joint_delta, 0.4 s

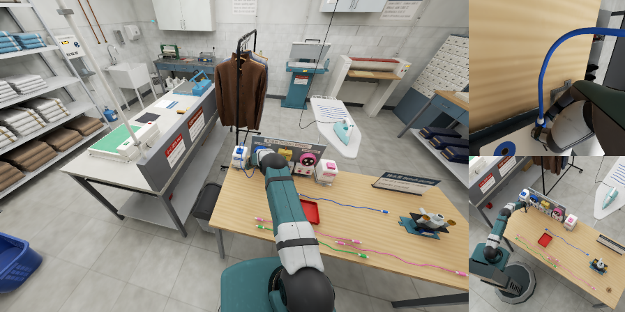R joints 0 74 64 6 -107, 799 -37 886, 62 -58 -53, 17 76 -63, 2, tips 20 35 123, 16 59 125, 7 45 63. Torso joints 769. Base. Camera 20 169 1726, 72 -5 -69, -7 -100 0

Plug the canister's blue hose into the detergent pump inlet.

R505513468511499498t500533483i508464479m500499501 B500500500
